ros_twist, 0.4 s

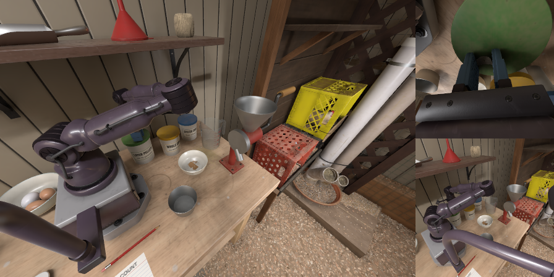R 168 161 155, 0 0 -100, 42 91 0, 24. Camera 122 -412 537, 47 62 -63, 80 -60 0

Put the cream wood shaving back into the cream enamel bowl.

twist: {linear: {x: 0.000, y: 0.000, z: 0.008}, angular: {x: 0.00, y: 0.00, z: 0.00}}
gripper: {position: 0.021}
